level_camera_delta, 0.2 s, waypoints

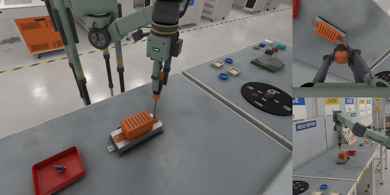R 47 275 377, 0 100 0, 45 0 89, 31. Base. Camera 499, 3 67 74, 100 -4 0

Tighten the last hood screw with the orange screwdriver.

R498500499500438500469 B500500500
